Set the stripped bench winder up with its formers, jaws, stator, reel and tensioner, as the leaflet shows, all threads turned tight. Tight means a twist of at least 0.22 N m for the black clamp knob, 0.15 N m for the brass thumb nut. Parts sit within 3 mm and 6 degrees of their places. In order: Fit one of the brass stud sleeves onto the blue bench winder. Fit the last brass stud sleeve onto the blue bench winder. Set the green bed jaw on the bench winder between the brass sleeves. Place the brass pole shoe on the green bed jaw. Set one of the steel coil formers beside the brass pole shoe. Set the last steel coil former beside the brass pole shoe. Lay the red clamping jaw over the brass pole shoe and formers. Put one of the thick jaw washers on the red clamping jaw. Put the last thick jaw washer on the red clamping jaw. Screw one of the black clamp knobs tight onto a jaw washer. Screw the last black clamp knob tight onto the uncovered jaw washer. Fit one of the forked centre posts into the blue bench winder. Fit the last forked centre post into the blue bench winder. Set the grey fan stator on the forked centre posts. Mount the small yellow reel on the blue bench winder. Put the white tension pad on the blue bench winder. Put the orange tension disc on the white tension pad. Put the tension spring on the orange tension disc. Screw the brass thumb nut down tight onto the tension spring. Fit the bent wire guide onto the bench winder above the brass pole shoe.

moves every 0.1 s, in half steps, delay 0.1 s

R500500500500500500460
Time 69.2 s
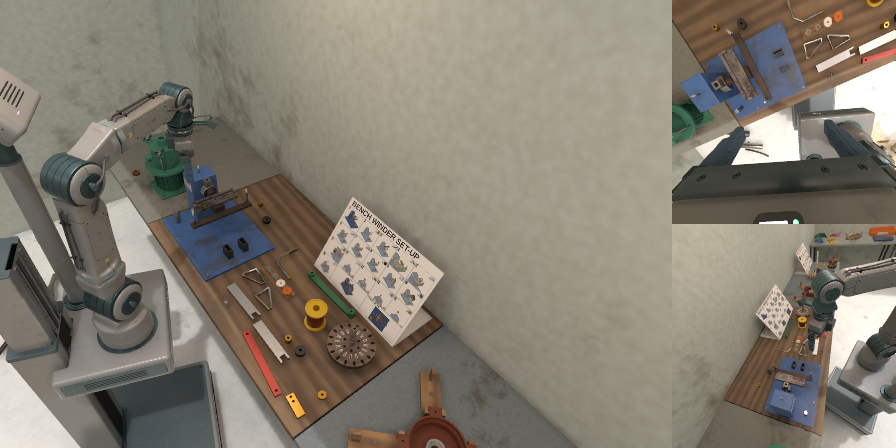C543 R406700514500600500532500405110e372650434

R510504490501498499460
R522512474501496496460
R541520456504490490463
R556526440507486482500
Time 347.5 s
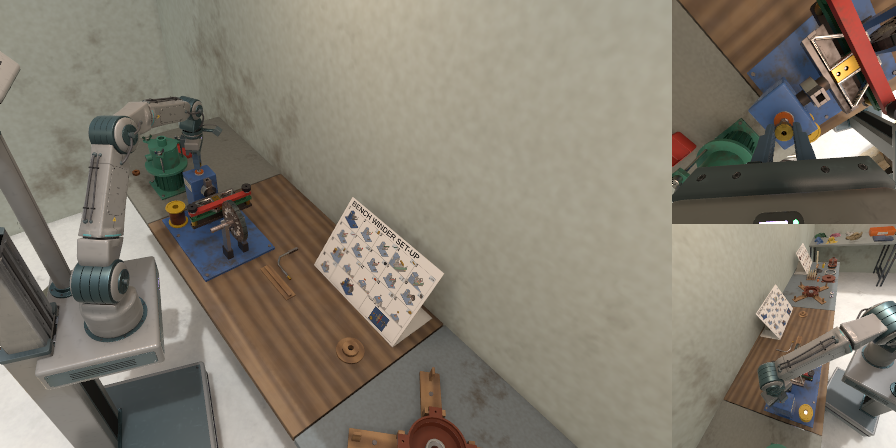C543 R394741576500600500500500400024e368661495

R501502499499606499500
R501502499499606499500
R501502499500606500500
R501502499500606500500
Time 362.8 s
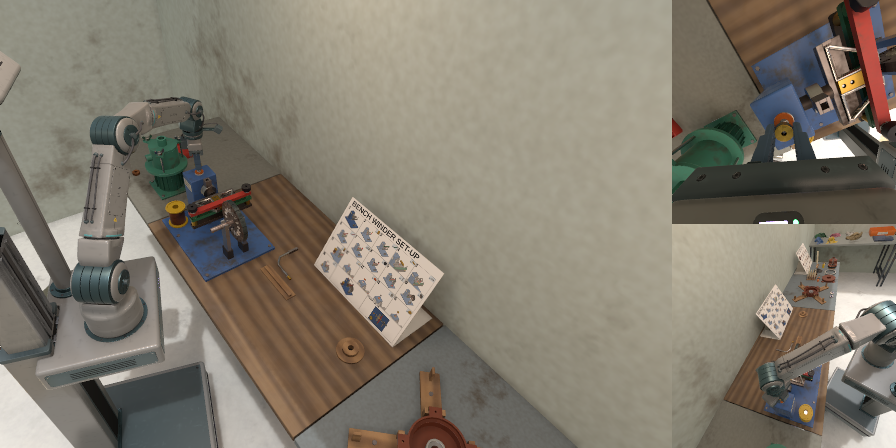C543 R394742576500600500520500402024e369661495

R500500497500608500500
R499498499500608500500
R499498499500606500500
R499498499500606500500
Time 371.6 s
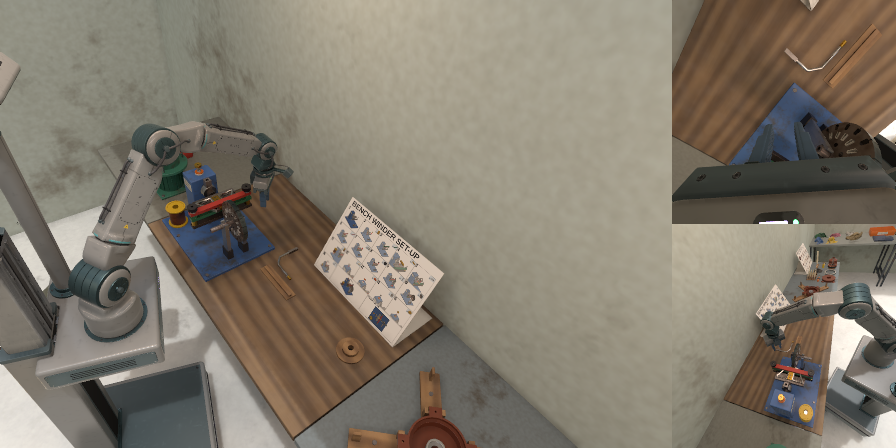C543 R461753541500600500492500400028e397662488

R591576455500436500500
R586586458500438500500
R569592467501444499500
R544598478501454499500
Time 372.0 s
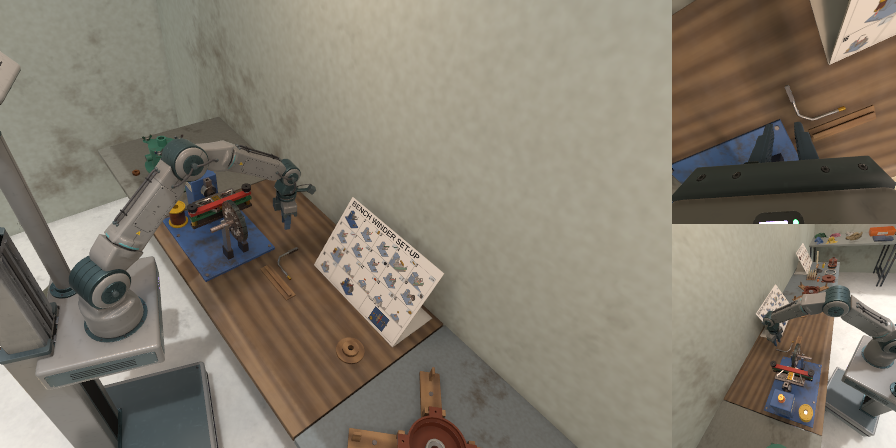C543 R480771532500600499538499408028e414671487

R520588488500464500500
R506568497500476500500
R500542500501488499500
hold
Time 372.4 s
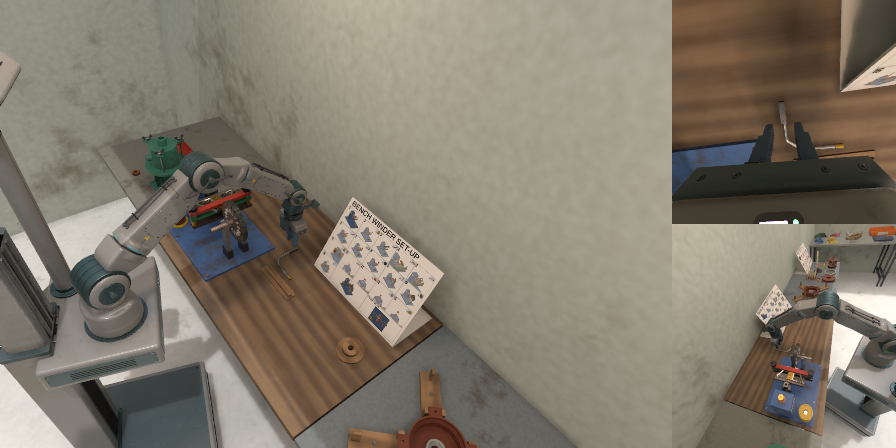C543 R484788530500600500559500419028e423681488

R500504500500498500500
hold
hold
R499514499
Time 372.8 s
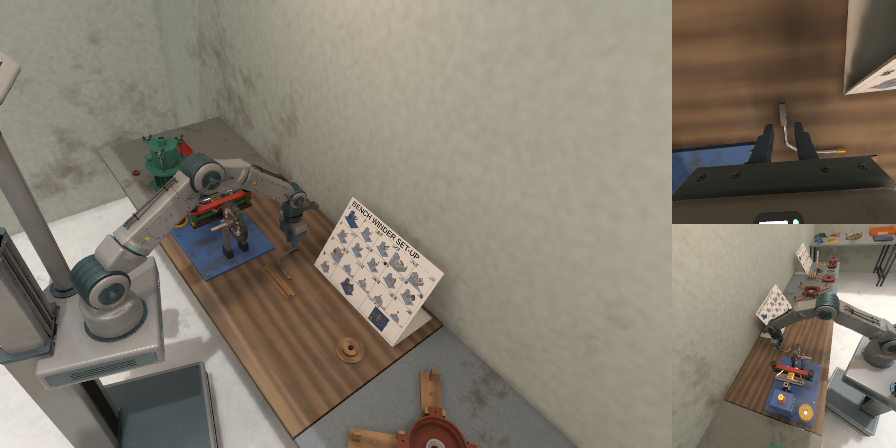C543 R484789530500600500560500420028e424682488

R499528499500498500500
R500540500
R499538501500498500500
R497534500
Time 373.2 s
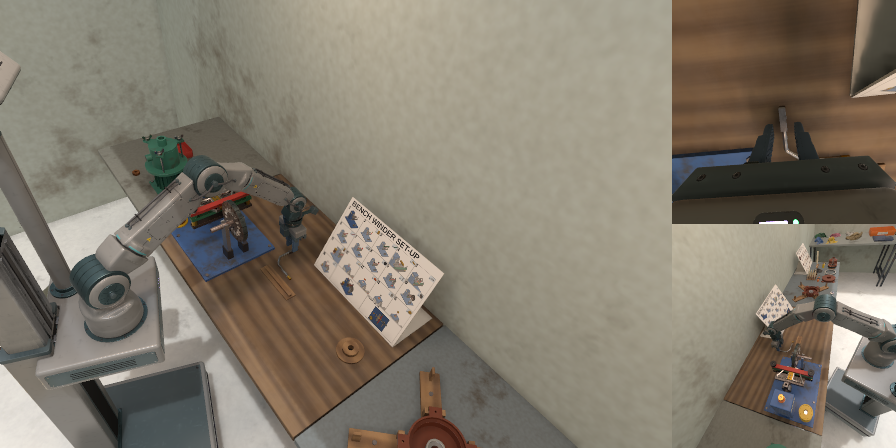C543 R484795530500600500561500421028e425685489

R500526500
R501516499
hold
R500500500
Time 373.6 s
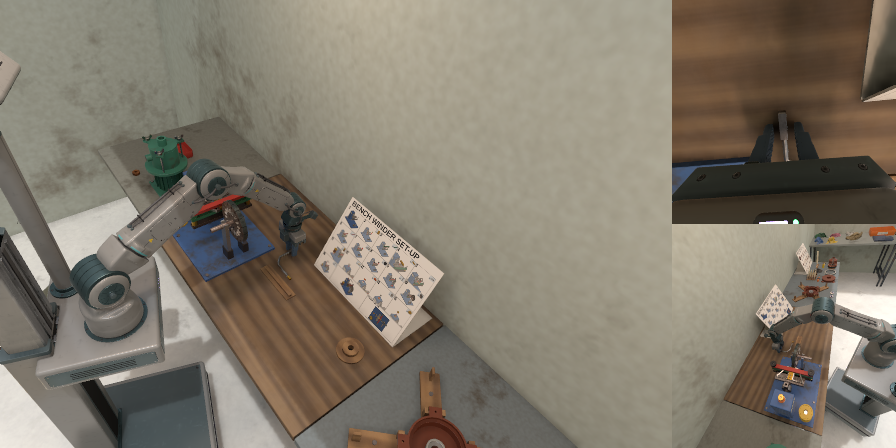C543 R484800530500600500561500421028e427688490

R500500500500500500472
hold
hold
hold
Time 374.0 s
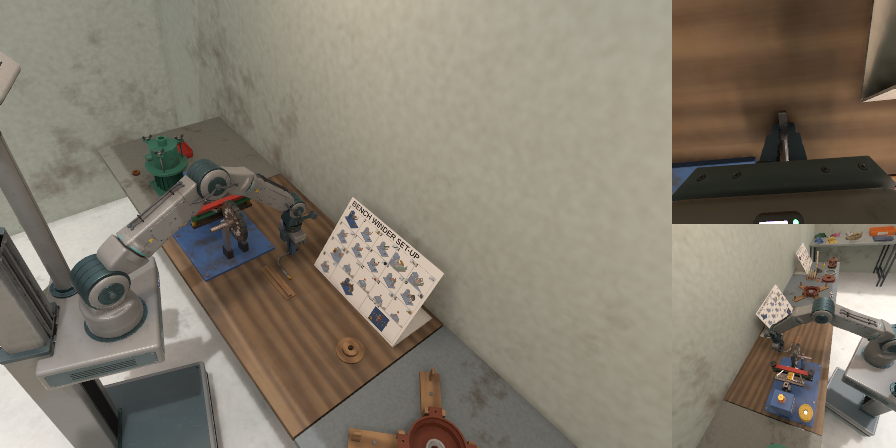C543 R484800530500600499561500421009e427688490

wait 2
R501478499501504499500
R500458492501512499500
R498452467500522500500e483460489
R499462438499534501500
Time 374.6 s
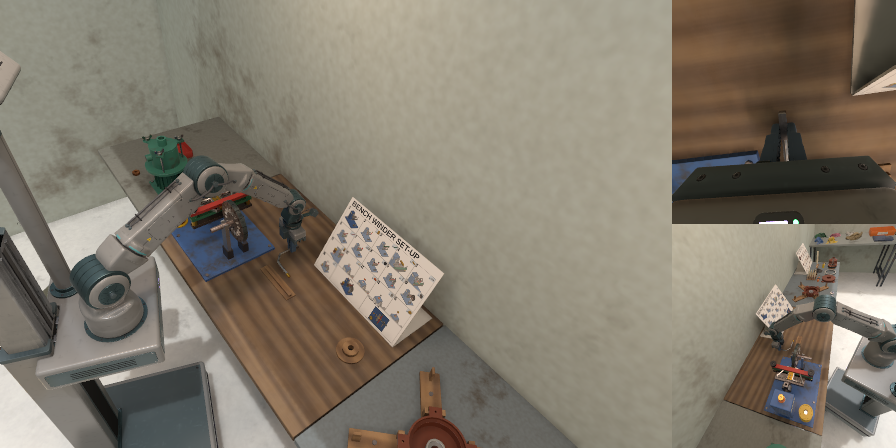C543 R484795528500600500556500417009e425685489

R502466407499552501500
R500466385499566501500
R497470377500576500500
R497476380500580500500
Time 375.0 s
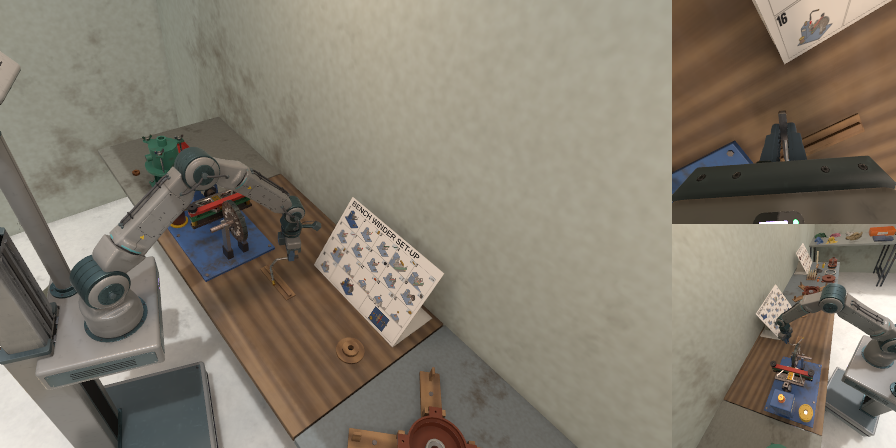C543 R484787508500600500518500402009e422674483

R496484381499580501500
R496488384499580501500
R494492386499580501500
R492496386499580501500
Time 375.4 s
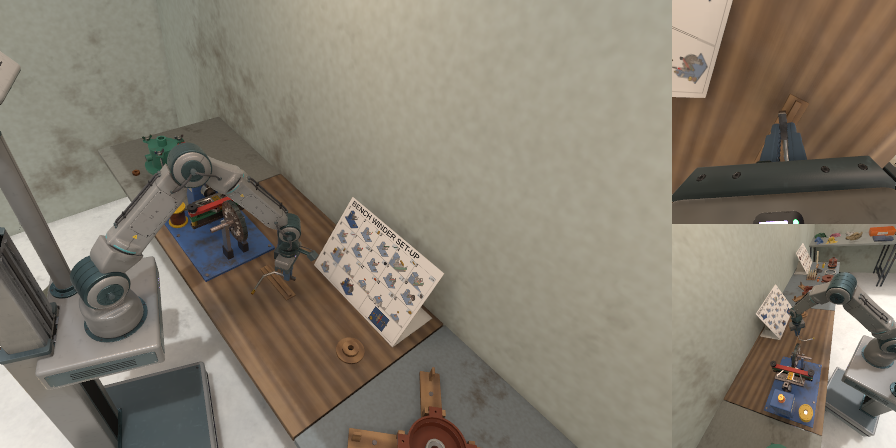C543 R484784483500600500459500409009e421666475

R490504381499580501500e505490477
R487512379500580500500e511496477
R484524379500576500500
R482536384500570500500
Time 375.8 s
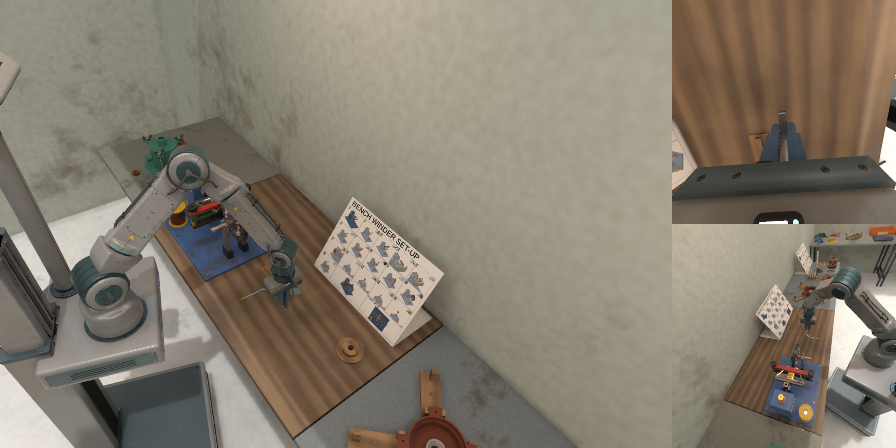C543 R481786457500600501415500447009e422663469

R483546405499556501500
R488550435499540501500
R493548468500524500500
R497542489500512500500
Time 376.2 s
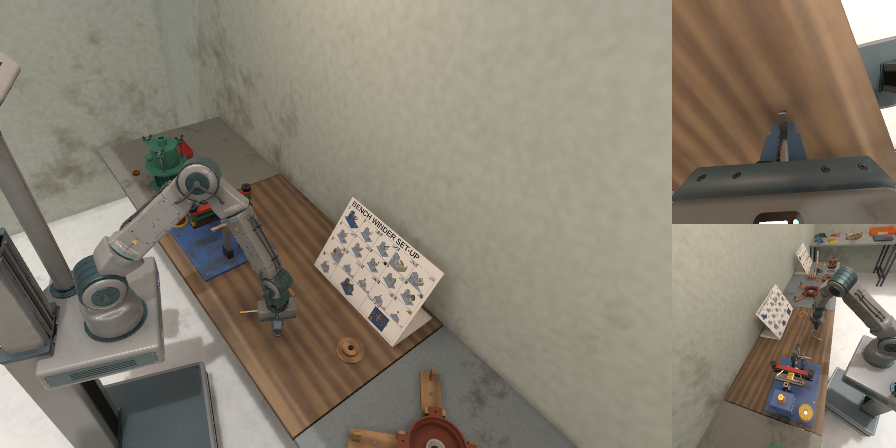C543 R479796439500600500402500483009e430667463

R499524499
R500508503
hold
hold
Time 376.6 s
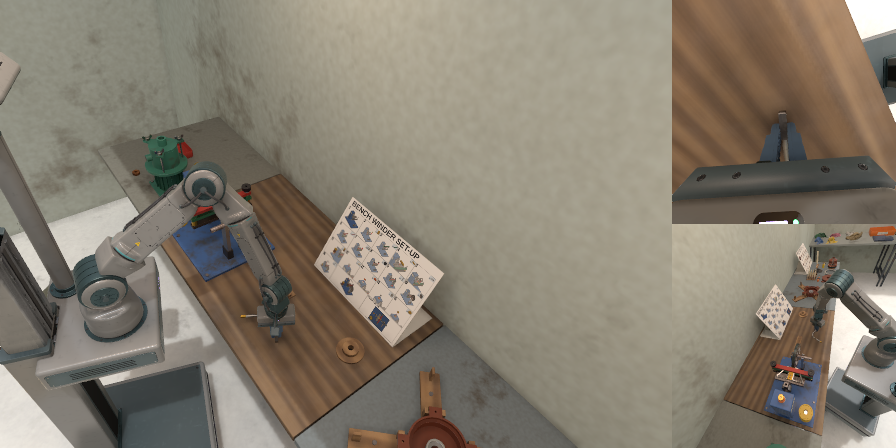C543 R478800439500600500401500486009e433670462

R500500500500500500519
hold
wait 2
R500498500500498500500
R500482500503492500500
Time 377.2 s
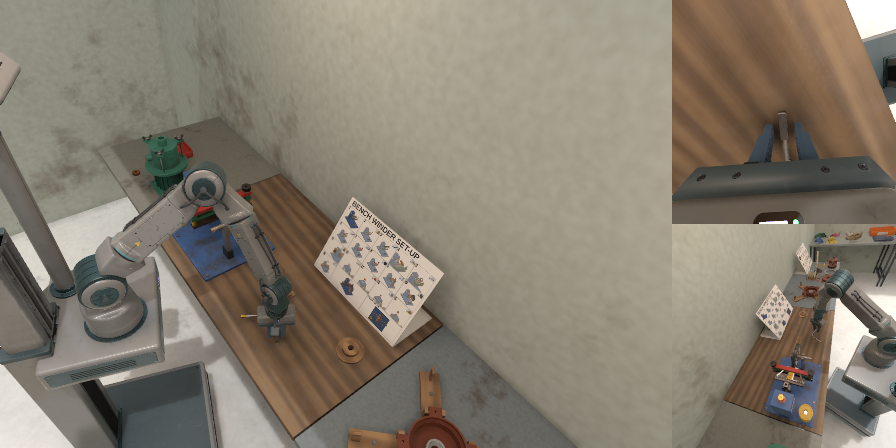C543 R478800439500600500401500486028e433670462

R499464501507482501500
R496456501513462504500
R492458503517444505500
R480466503520432508500
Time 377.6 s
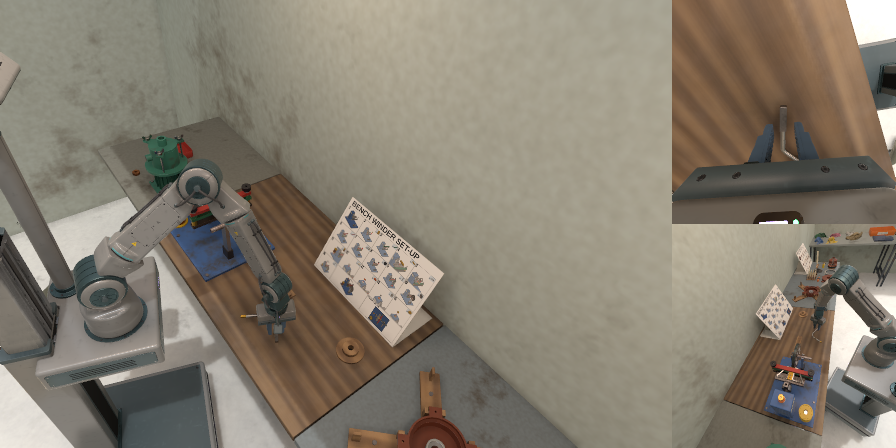C543 R478794439498600505404500471028e431665458

R465476502520428514500
R458486500517426517500
R456492499516426518500
R458496498514426520500
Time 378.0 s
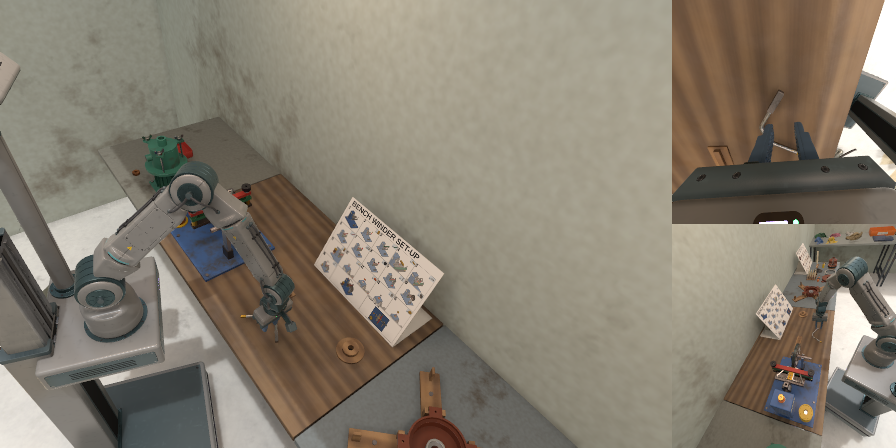C543 R472789440484598514432499427028e431661448

R458498495512426522500e516516501
R459498496507426524500e516518515
R460500498505426524500e512518522
R463502500502426524500
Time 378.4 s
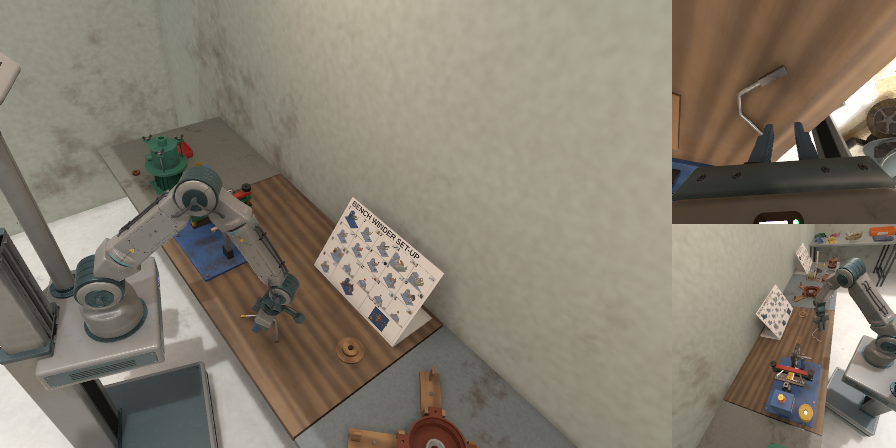C543 R463788439462592507480499402028e433664448

R472506503497426525500
R494504506493426524500
R514502508492426523500
R527498504488426521500
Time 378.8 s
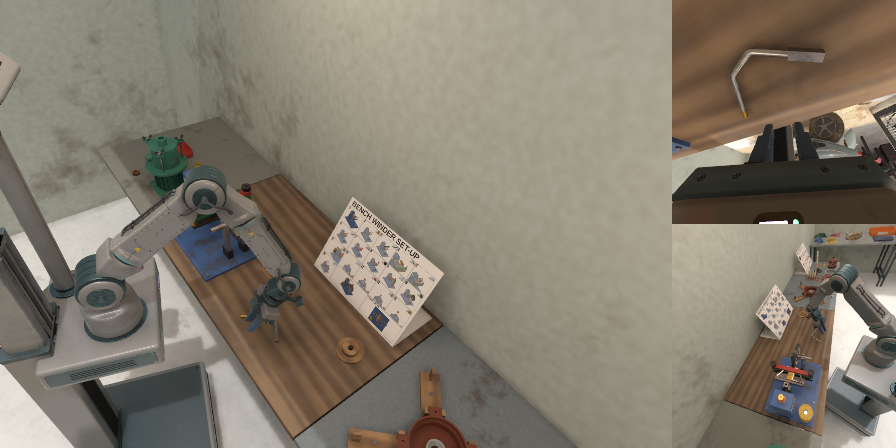C543 R457789439449584481535500406028e435669455

R534496500485426519500
R540494497482426516500
R542494497480426514500
R547494498479424510500
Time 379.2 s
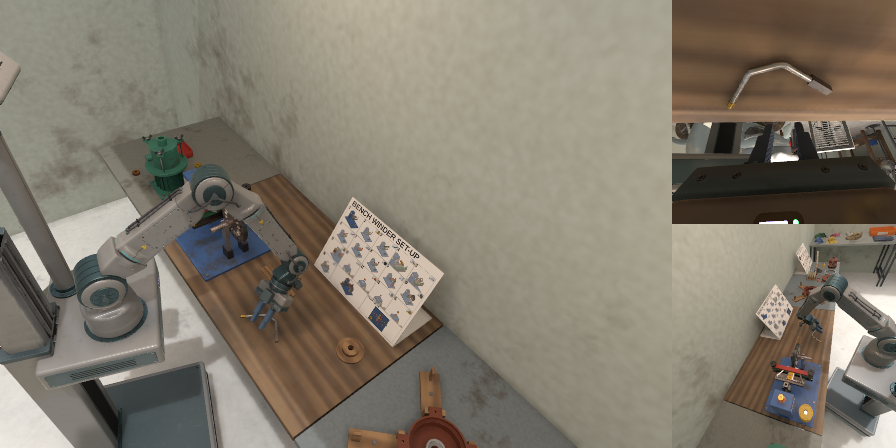C543 R464788439458573446579500438028e435676467

R551498499479426507500
R547504501479432504500e471524564
R540514500480440503500
R525518500483452500500
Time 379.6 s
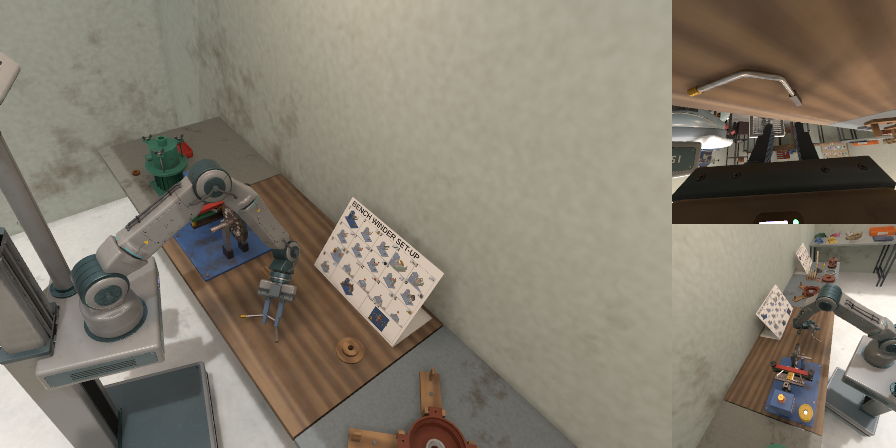C543 R475788439490560421599500487028e430680480

R511520500490466499500
R504512499496482499500
hold
hold
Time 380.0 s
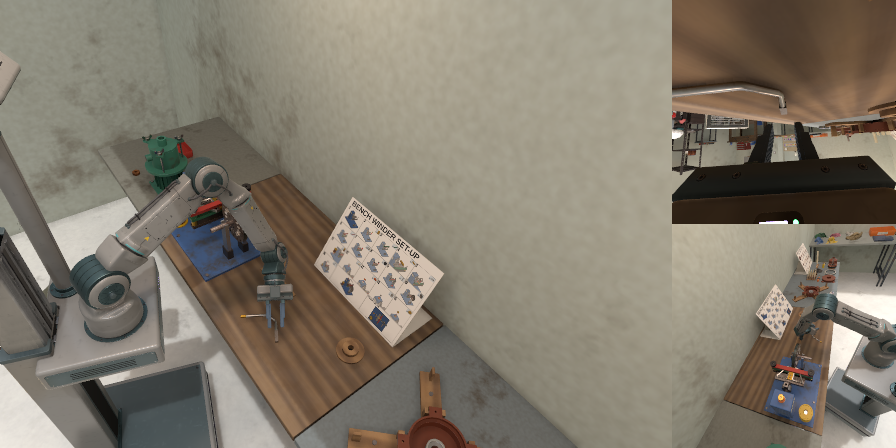C543 R478791440512553416599500514028e426684487

R500500500500500500500
R500502500
R499516499
R500530497
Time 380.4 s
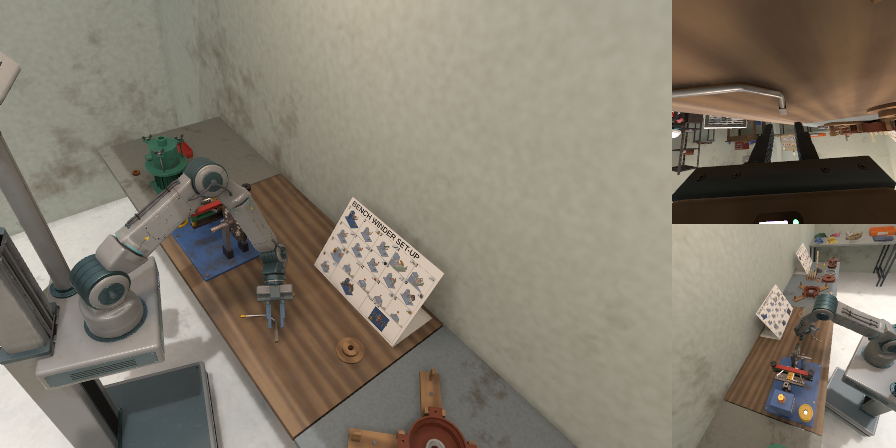C543 R478791440512553416599500514028e426685488

R501532499
R500526500
R500516500
R500508500
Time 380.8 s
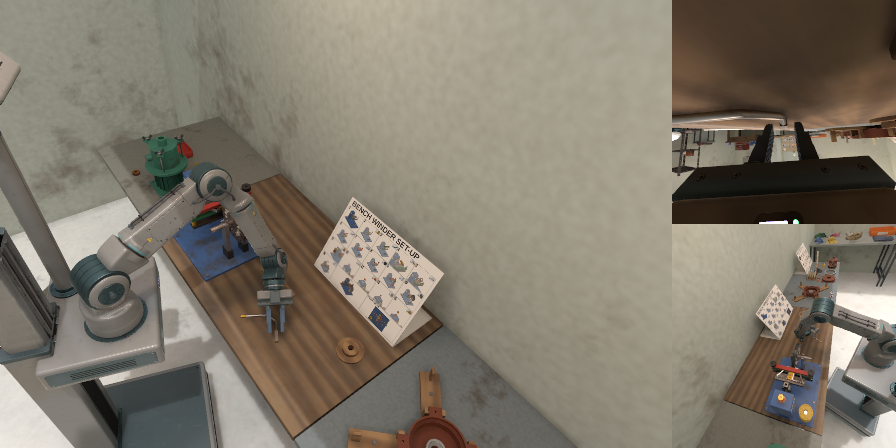C543 R478798439512553416599500514028e428689489

hold
hold
R500498500500498500472
hold
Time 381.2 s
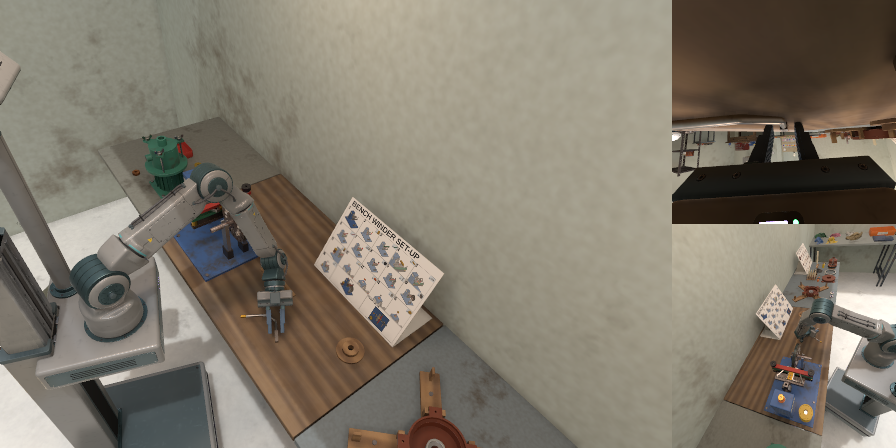C543 R479798439512553416599500514027e429690489

hold
hold
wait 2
R500476500503496500500
R500450506506490500500
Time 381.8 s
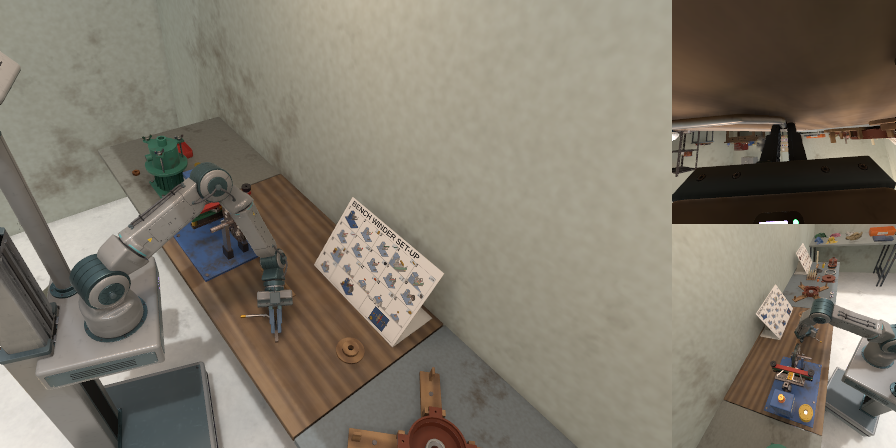C543 R479798439513553416599500515009e428690489

R497436525511482500500
R495434551516476501500
R490432579520466503500
R486432601526458505500
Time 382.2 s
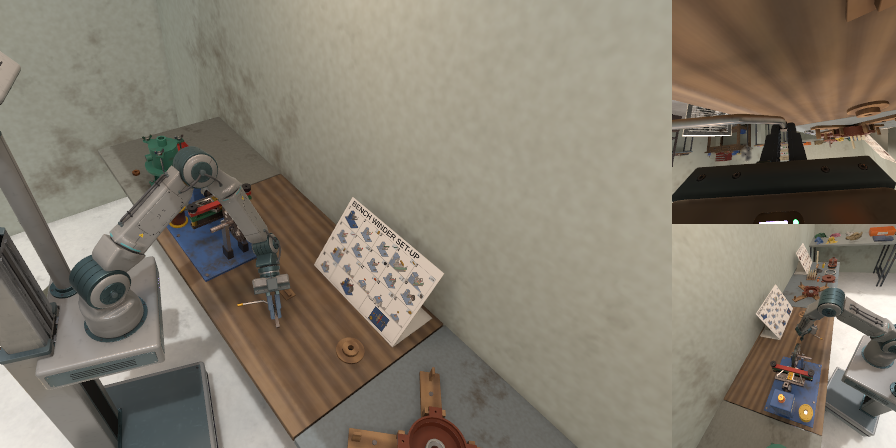C543 R478784447525561424596498530009e420676486

R481434613528452508500
R480436615531448511500
R477438618531444517500
R473440619531442519500
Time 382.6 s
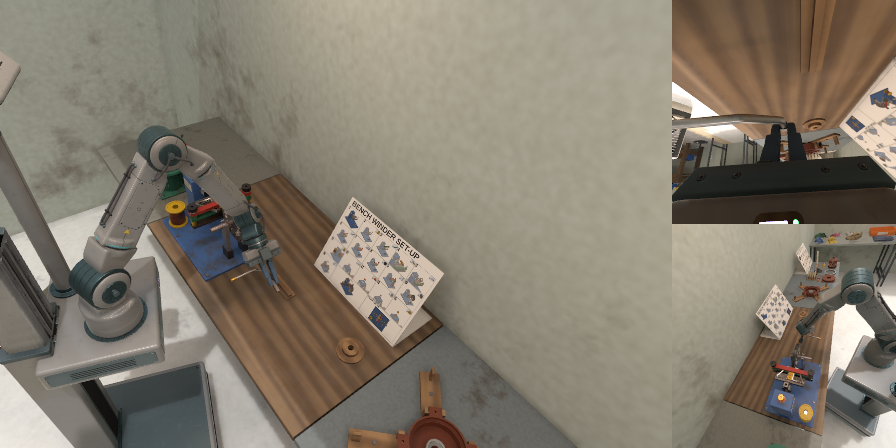C543 R473770471543577452579494561009e405656477

R470440619530440524500
R466440618529440528500
R463440618524438532500
R460440618522436535500
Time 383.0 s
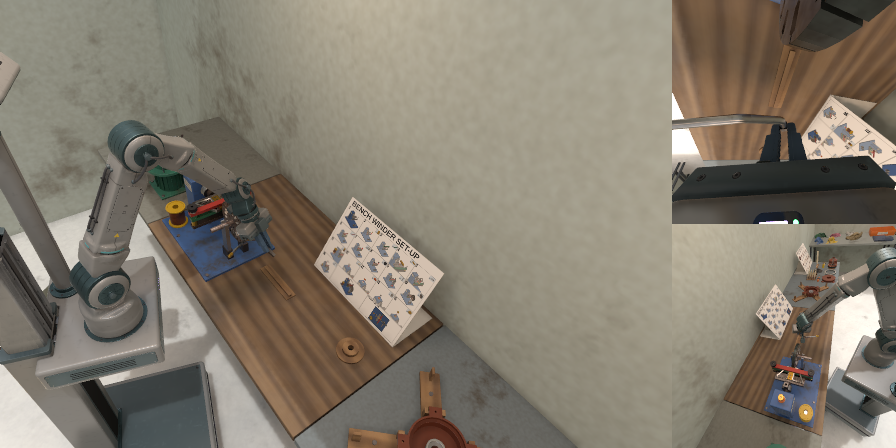C543 R466758496541591488547491588009e397645460

R452442618517436537500
R442446614515438539500
R432452610510438541500
R423456604505438541500
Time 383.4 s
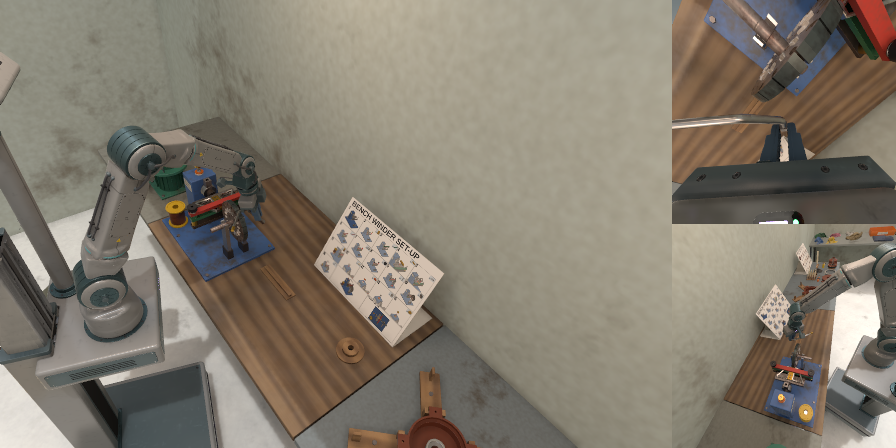C543 R455745520515598512505487599009e401643452

R413460597500442540500
R408466592496444538500e544538549
R401472585493446535500
R396478580490450533500
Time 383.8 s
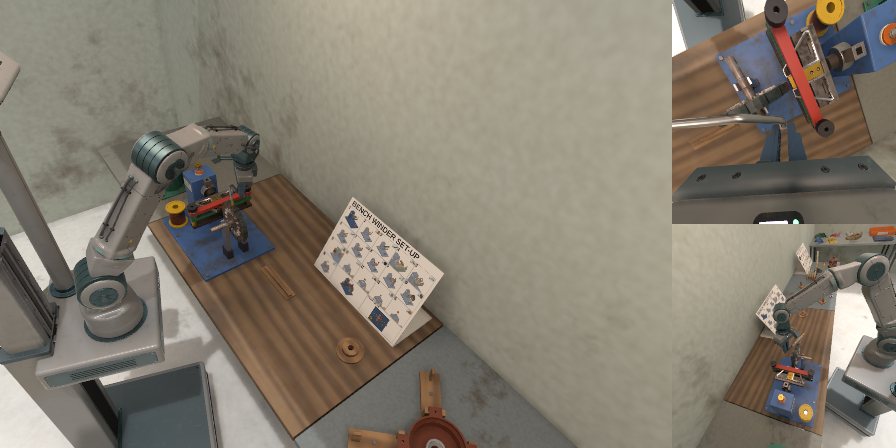C543 R436737540483598510467485593009e410649458

R395482576489454528500
R399484572489458523500
R410488563492468517500
R427496552492480511500
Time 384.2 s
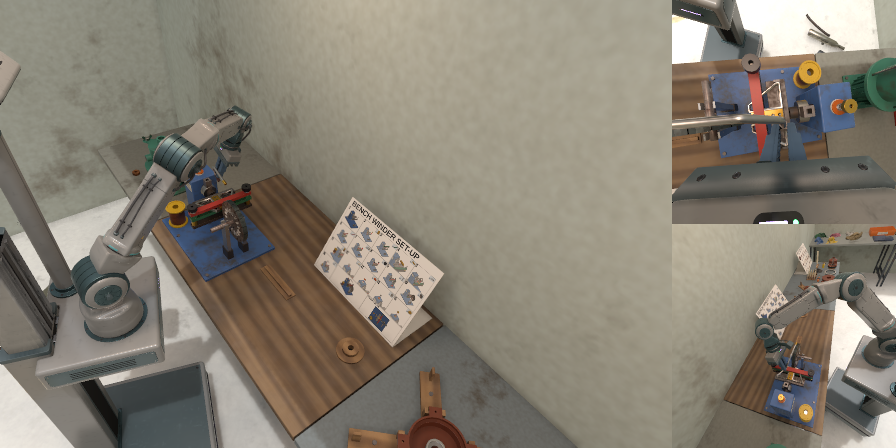C543 R412733558463592491439483578009e414663478

R451508533496490507500
R473520519
R492514506
hold
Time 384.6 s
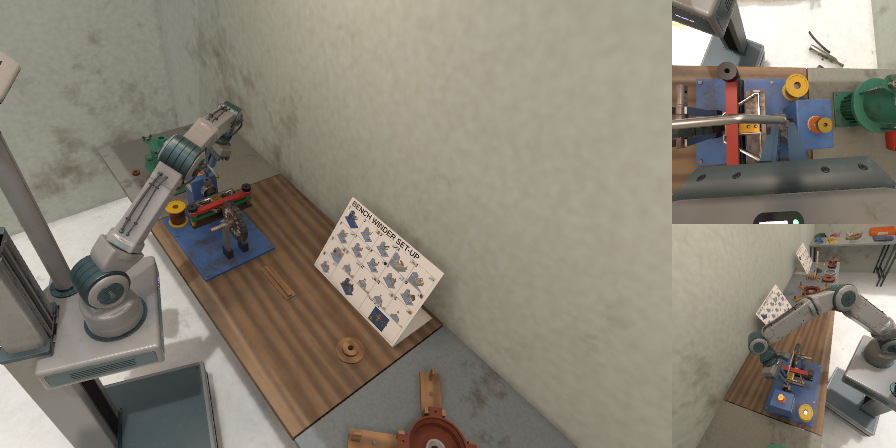C543 R405736563461591488436483575009e413668484

R500500500
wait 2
R500504500499500499500
R500508500500500497500
R500508500
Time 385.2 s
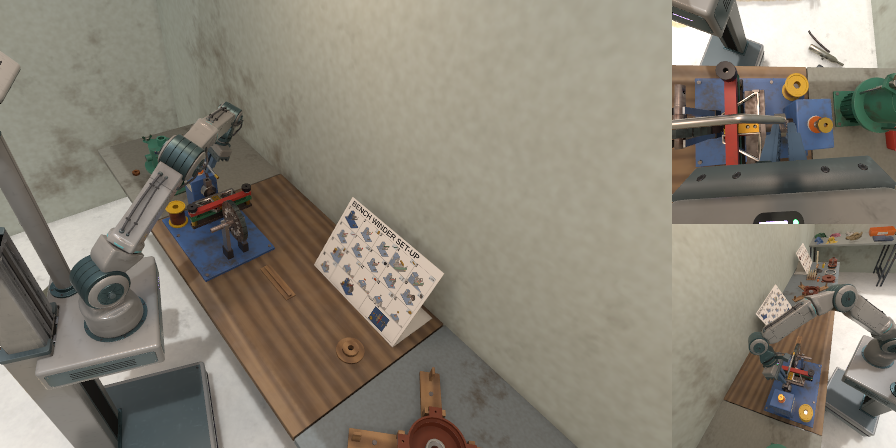C543 R405736563461591488436483575009e413668485

R501508499500502497500
R501508499
R500506500
R499504499
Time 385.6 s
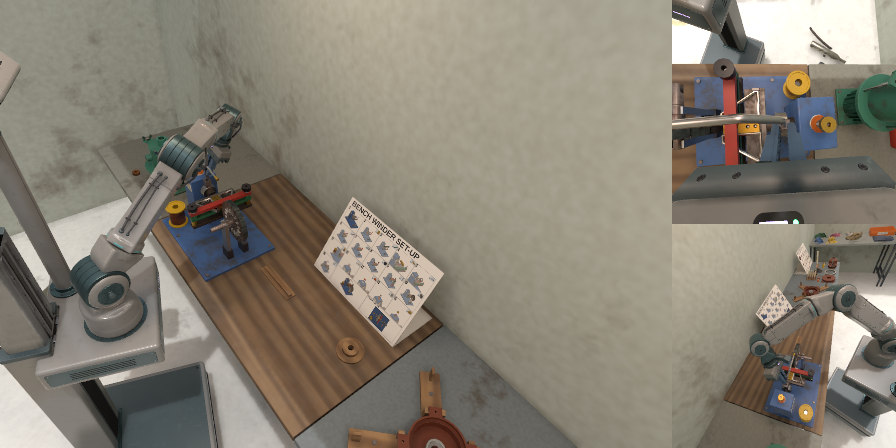C543 R405738563462592488437484576009e413667485

R499502496
R500500494
R500500494
hold
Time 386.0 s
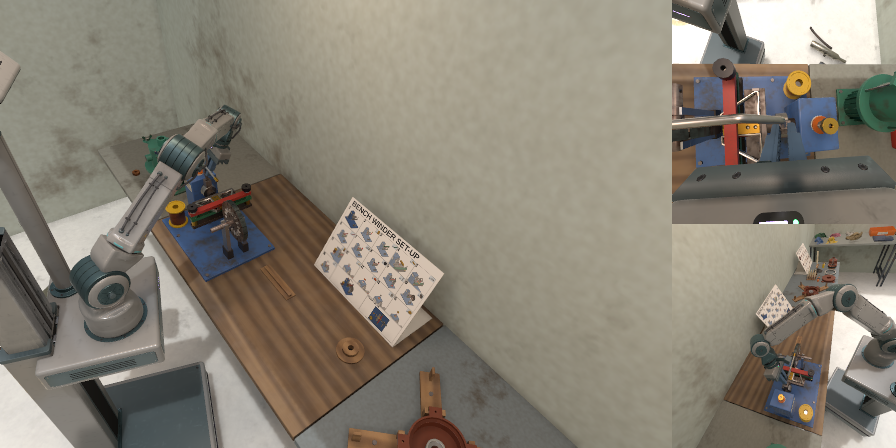C543 R405739562462592488437484576009e413667484

R501500499497500500500
R503502503484500502500
R503504508472502503500
R503508511466502503500
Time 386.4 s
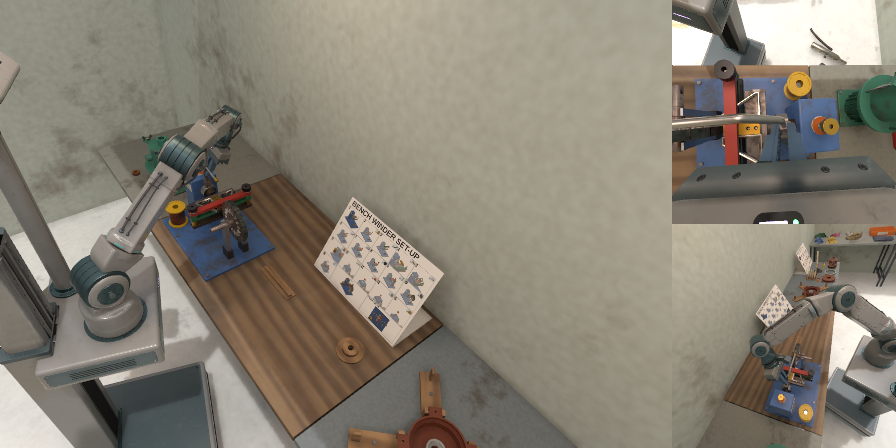C543 R405739562462591485437486576009e413669486

R503510511472502503500
R501506507483500500500
R503502503494500500500
hold
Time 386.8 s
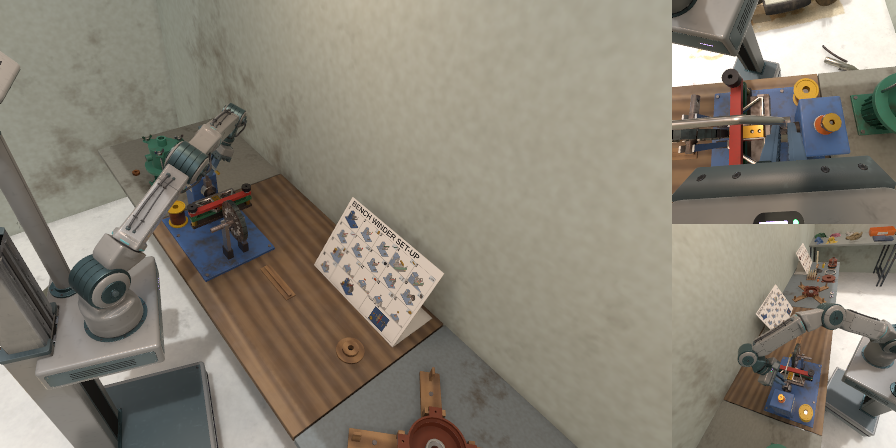C543 R405741564460585467438501578009e411682498

hold
R501508501
R501518501
R501522501
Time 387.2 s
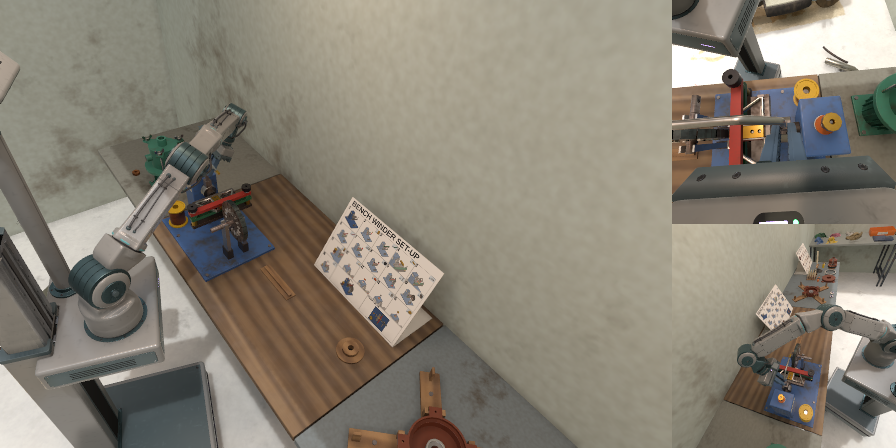C543 R405741564459585467438501578009e411682498

R501520501
hold
R501504501
hold
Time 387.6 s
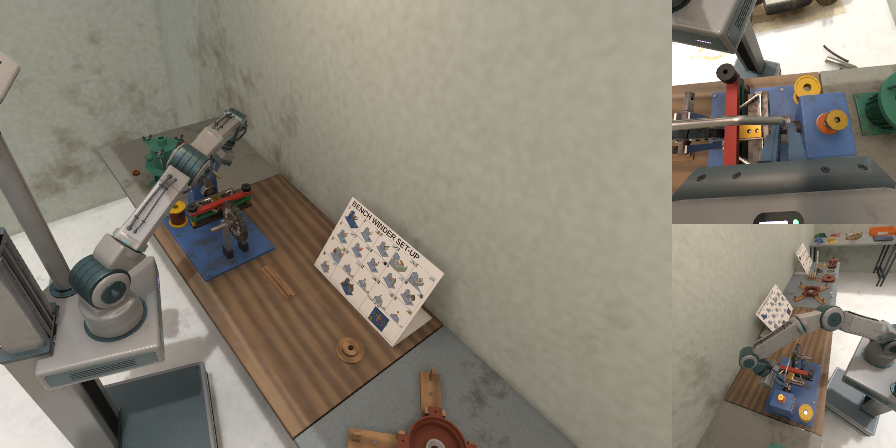C543 R405745564459585467438501578009e412683498

hold
R501500501501500499510
hold
hold
hold
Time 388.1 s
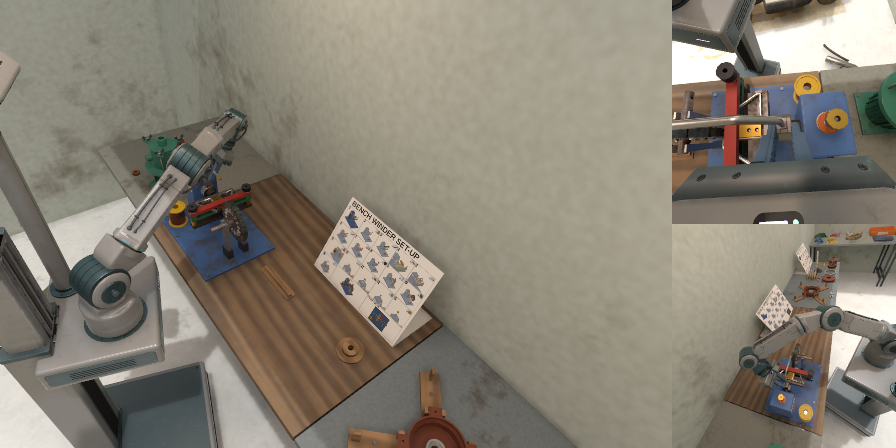C543 R405745564460585467438501578019e412683498

R503490503
R511474508
R523454517506500494500
R530434524514500483500
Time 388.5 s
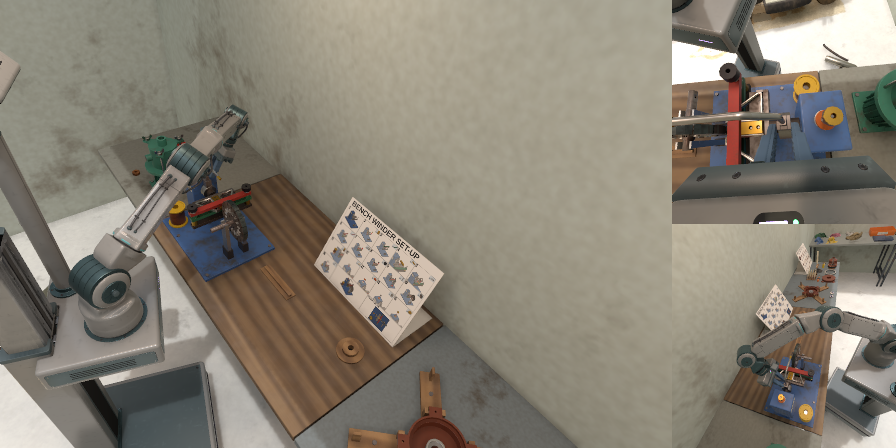C543 R407742566460586467438501578019e411684499

R529414522524500470540
R520404514531500460540
R516404507532500459540
R514412505528500463521
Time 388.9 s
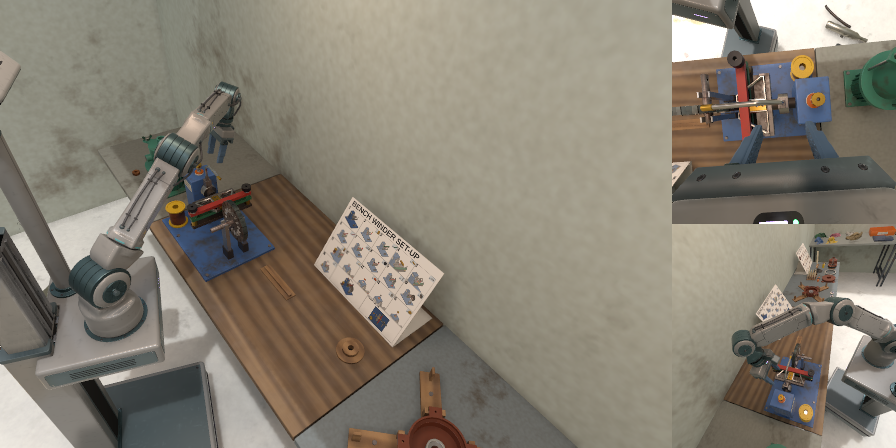C543 R412724570481597484438501578059e406673495

R511430506522500471500
R507448504515500481500
R506468500510500490500
R504486501
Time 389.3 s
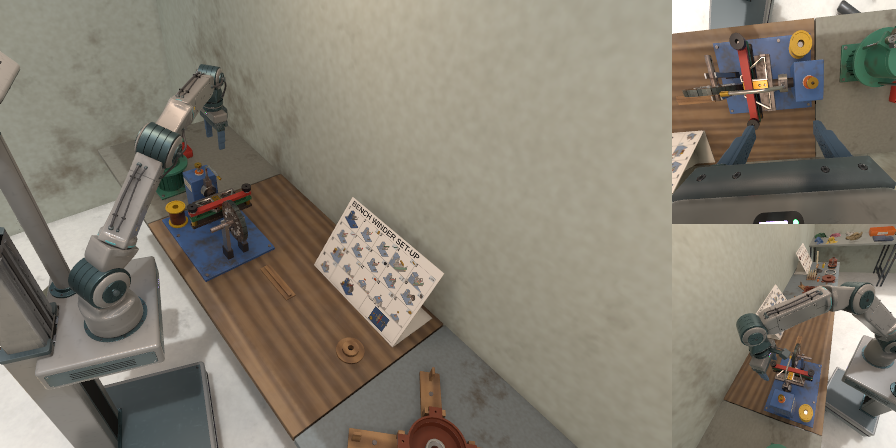C543 R414710571499600499438500579080e400660486

hold
R500500500
hold
hold
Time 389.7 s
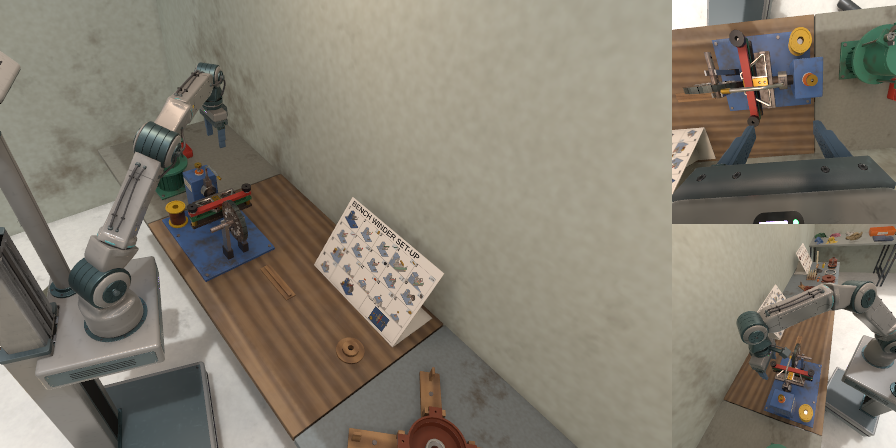C543 R414709571500600500438500579080e399659485

hold
hold
hold
hold
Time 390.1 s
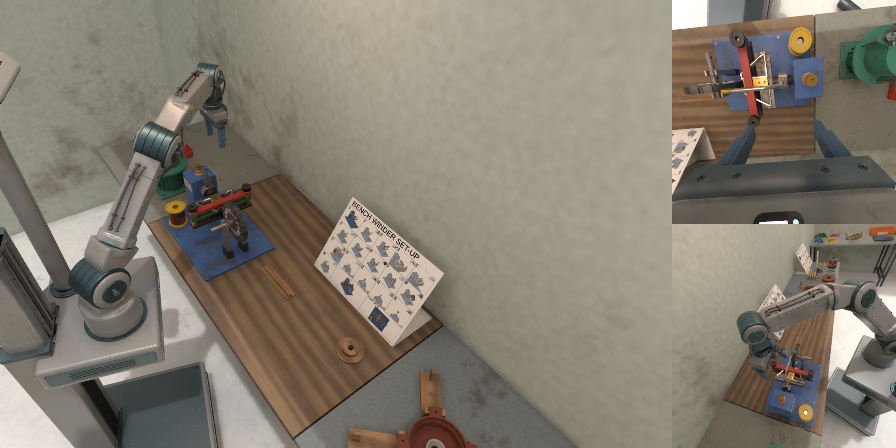C543 R414709571500600500438500579080e399659485

hold
hold
hold
hold
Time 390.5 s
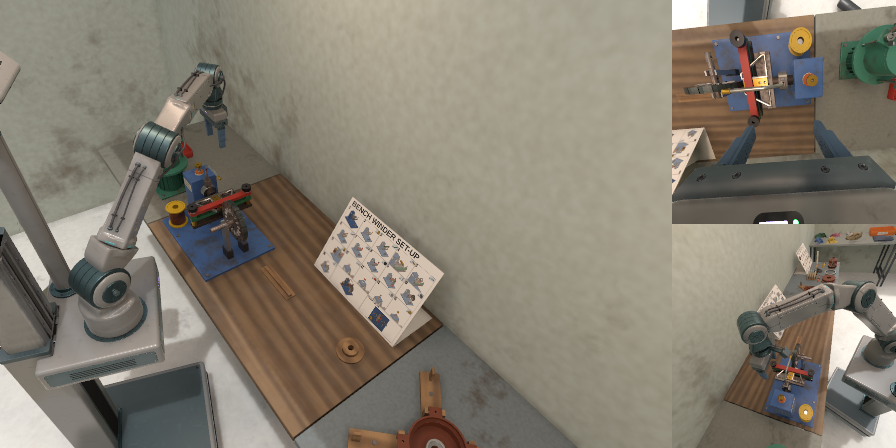C543 R414709571500600500438500579080e399659485

done
